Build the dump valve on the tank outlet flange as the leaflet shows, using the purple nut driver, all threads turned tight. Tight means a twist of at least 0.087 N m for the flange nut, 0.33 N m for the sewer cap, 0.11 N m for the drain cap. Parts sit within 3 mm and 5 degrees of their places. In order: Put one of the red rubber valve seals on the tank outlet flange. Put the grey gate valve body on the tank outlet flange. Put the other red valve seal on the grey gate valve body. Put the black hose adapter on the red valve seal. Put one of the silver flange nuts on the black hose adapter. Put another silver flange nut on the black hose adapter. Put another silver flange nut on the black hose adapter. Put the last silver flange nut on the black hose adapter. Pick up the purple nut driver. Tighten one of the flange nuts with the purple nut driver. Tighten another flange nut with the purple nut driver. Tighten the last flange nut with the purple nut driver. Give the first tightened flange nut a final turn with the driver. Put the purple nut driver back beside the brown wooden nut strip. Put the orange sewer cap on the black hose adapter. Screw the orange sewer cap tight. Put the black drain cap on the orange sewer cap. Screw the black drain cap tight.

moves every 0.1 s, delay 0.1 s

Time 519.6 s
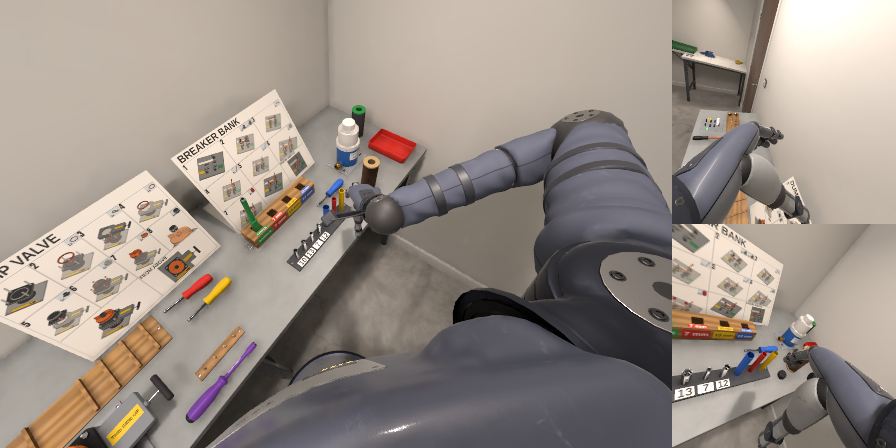C557 R513642349495599514486485598096t516488623i523606624m506606625r490540570l479538563e594566327 L374538276435554554564500577096t515512623i521394624m504394625r487393622l472396602e395487202 E478557

hold
Rr500500499l500501499
hold
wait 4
R503500509503496500500t499510502i500491502m500495500
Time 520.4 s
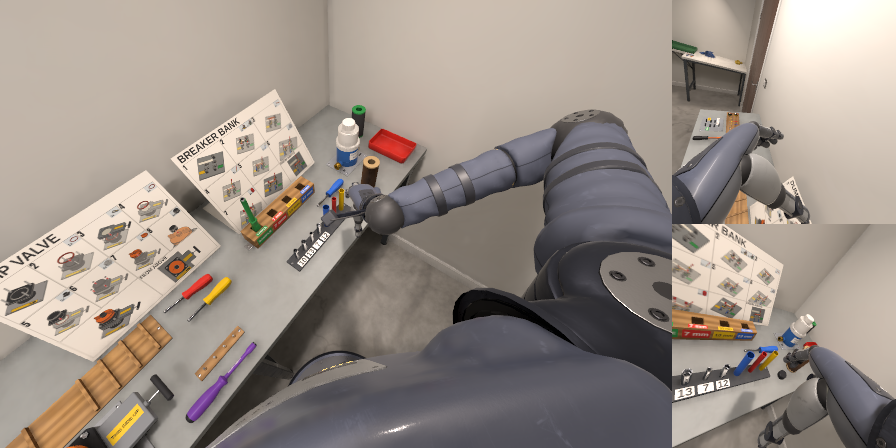C557 R513642349495599514486485598096t516488623i523606624m506606625r490540566l479539560e593566327 L374538276435554554564500577096t515512623i521394624m504394625r487393622l472396602e395487202 E478557

R506500519506490499500t499516502i500484502m500488500
R510500528509483498500t500515501i500486501m500489500
R511500533511477496500t500510500i500490500m500489500
R512500535510474494500t500508499i500491499m500488500
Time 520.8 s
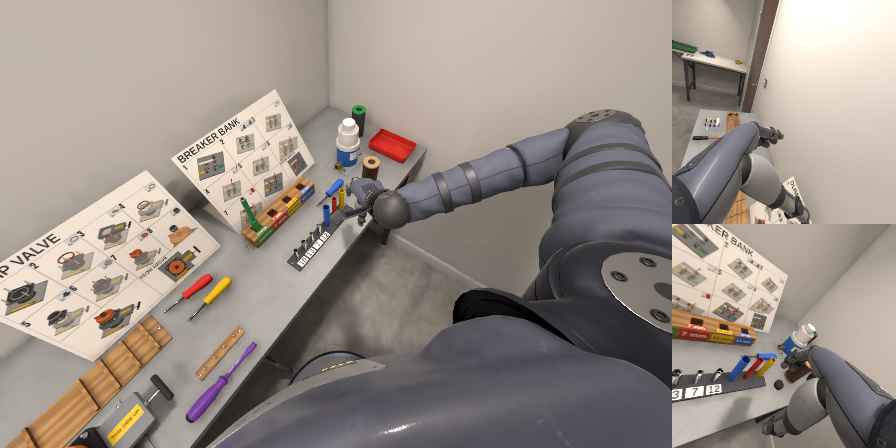C557 R516642356494598521472478594076t515502625i523591626m506596625r490540566l479539560e598564324 L374539276435554554564500577096t515512623i521394624m504394625r487393622l472396602e395487202 E478557

R511500534508473492500t500509500i500491500m500488500e514484492
R510499534506472491500t500504500i500496500m500495500e508483496
R509499533505472490500t500504500i500497500m500495500e500482502
R509501532502473488500m500498500r500500499e491480509
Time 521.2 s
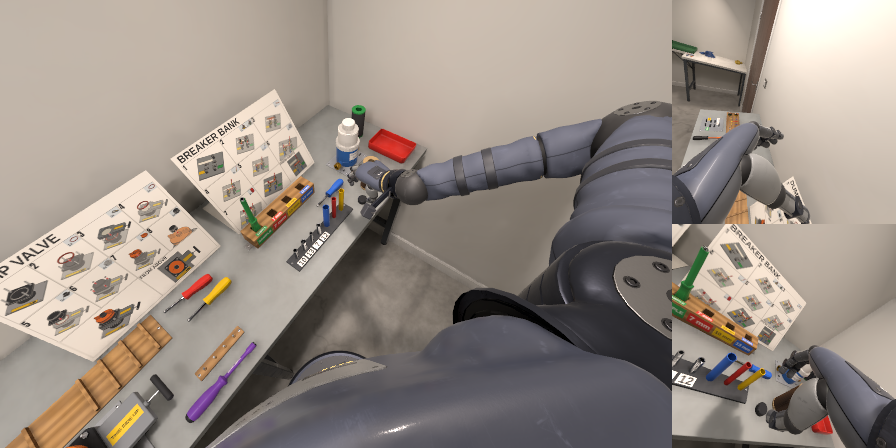C557 R520642371495595530436473572055t515512625i523581626m506583626r490540566l479539560e603558320 L374538276435554554564500577096t515512623i521394624m504394625r487393622l472396602e394487202 E478557

R508502532500474488500t501511499i500494499m500494499r500500498l500500498
R506504526499480490500t500502500i500498500m500498500r500500499l501500500
R504507518498486492500t500498500i500501500r500500501l500500501
R503510514497489494500m500501500l500500501
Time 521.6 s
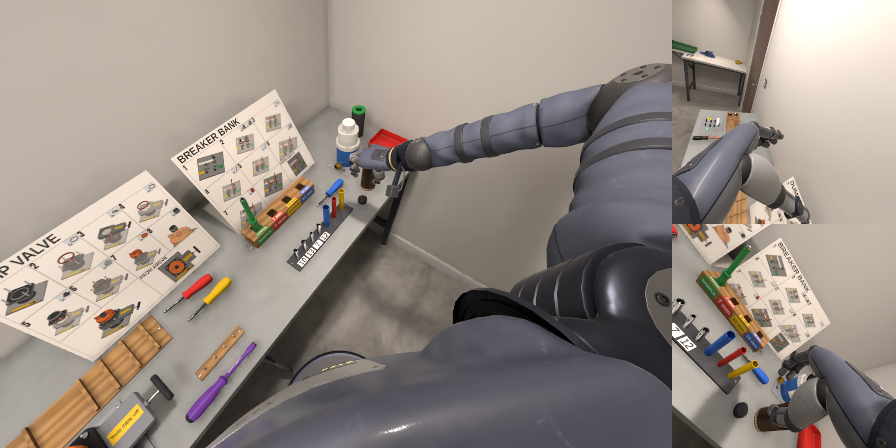C557 R524643384499595530411485544043t515519624i523577625m506578625r490540565l479539559e597549326 L374538276435554554564500577096t515512623i521394624m504394625r487393622l472396602e395487202 E478557

R503509514498490494500
R503511512498491494500e479500511
R503515509497492494500
R503517506497495495500
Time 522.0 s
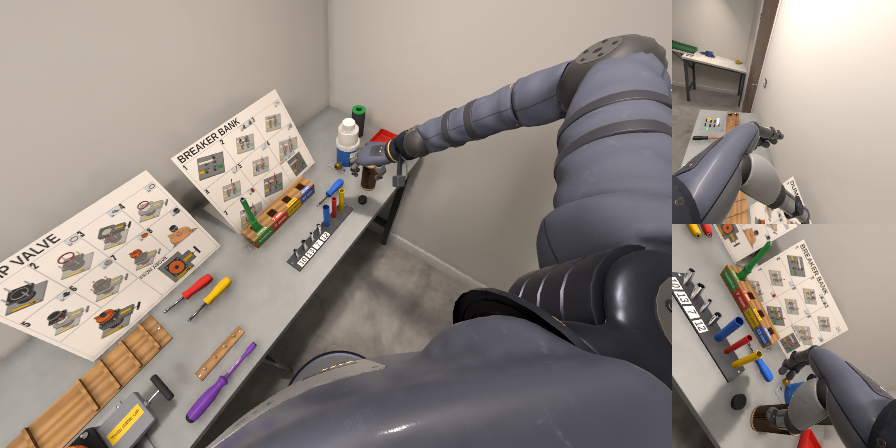C557 R526647390503596527405495529050t515514624i523579625m506579625r490540566l479539560e587545332 L374538276435554554564500577096t515512623i521394624m504394625r487393622l472396602e395487202 E478557

R501509503
hold
R500500499
hold
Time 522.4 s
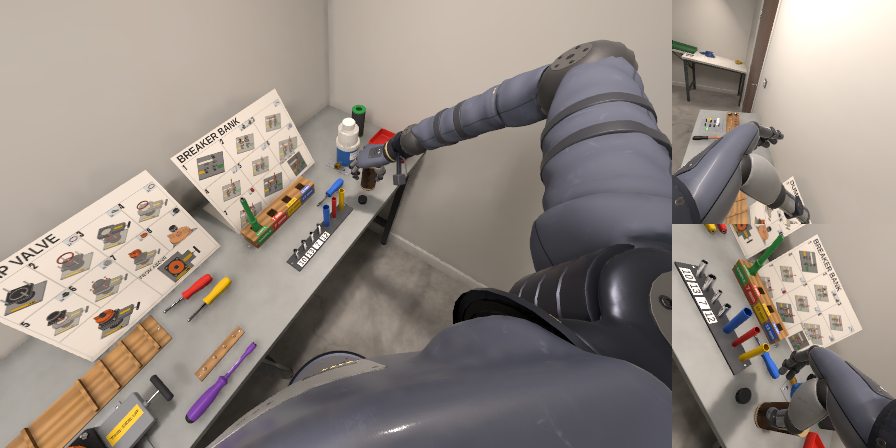C557 R527651391506597525403500525050t515514624i523579625m506579625r490540566l479539560e583547334 L374538276435554554564500577096t515512623i521394624m504394625r487393622l472396602e395487202 E478557

hold
hold
hold
R499502508500499500500
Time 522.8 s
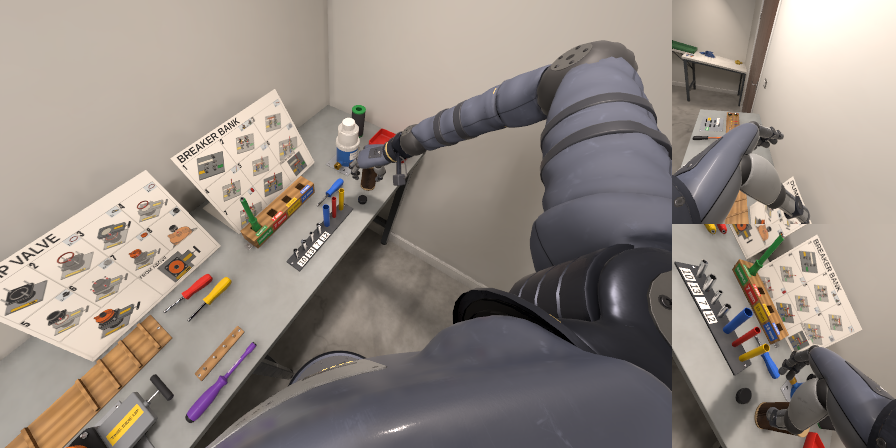C557 R526651391506597525403500525050t515514624i523579625m506579625r490540566l479539560e583547334 L374538276435554554564500577096t515512623i521394624m504394625r487393622l472396602e395487202 E478557

R498505515
R498509512
R499514505
R499515501
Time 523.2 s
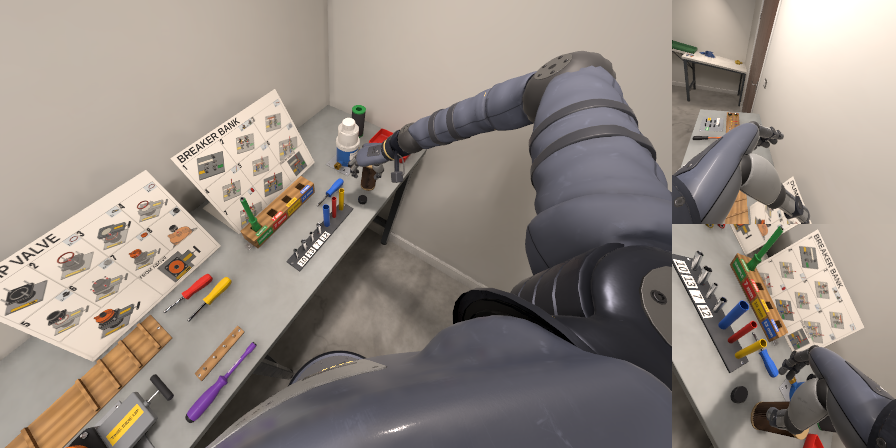C557 R526654395506597525403500524050t515514624i523579625m506579625r490540566l479539560e580550335 L374538276435554554564500577096t515512623i521394624m504394625r487393622l472396602e395487202 E478557

R500515500
R500515500
R501515499
R501515500
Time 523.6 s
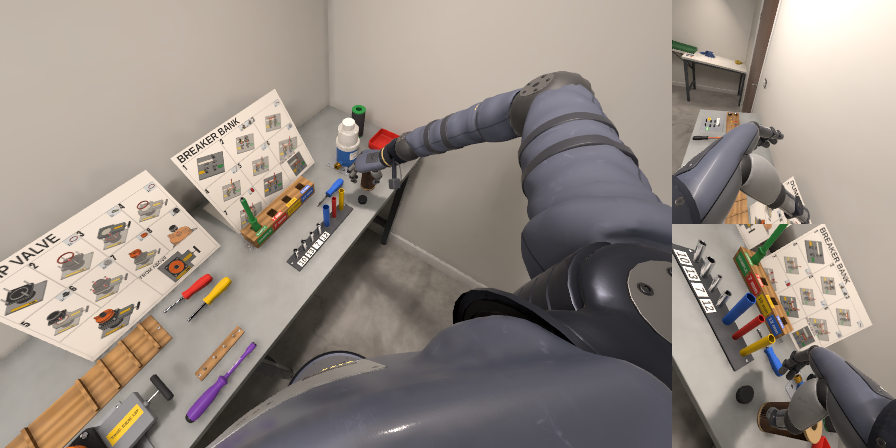C557 R526660396506597525403500524050t515514624i523579625m506579625r490540566l479539560e579557335 L374538276435554554564500577096t515512623i521394624m504394625r487393622l472396602e395487202 E478557

R500515500
R500516500
R500515500
R500515500
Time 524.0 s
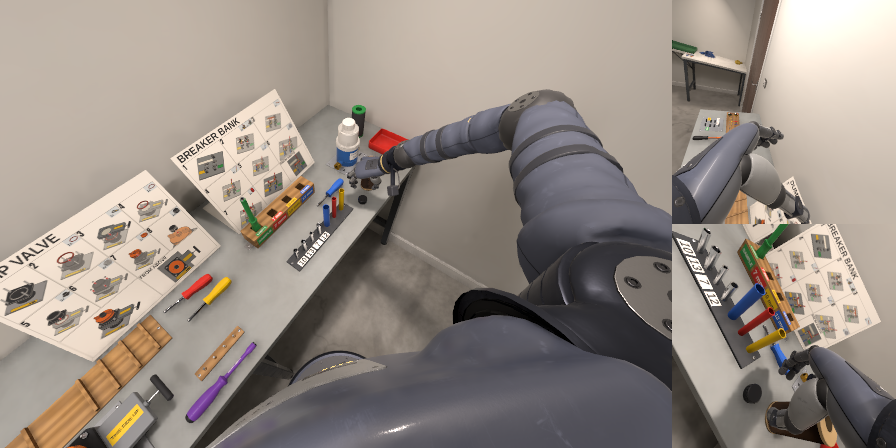C557 R526668395506597525403500524050t515514624i523579625m506579625r490540566l479539560e578563335 L374538276435554554564500577096t515512623i521394624m504394625r487393622l472396602e395487202 E478557

R500515500
R500515499
R500515499
R500515500
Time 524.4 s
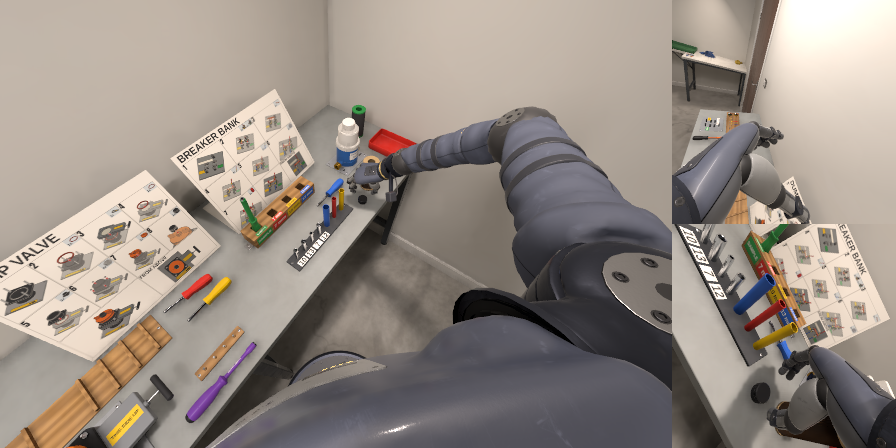C557 R526674395506597525403500524050t515514624i523579625m506579625r490540566l479539560e576569334 L374538276435554554564500577096t515512623i521394624m504394625r487393622l472396602e395487202 E478557

R500515500
R500515500
R500515500
R500515500
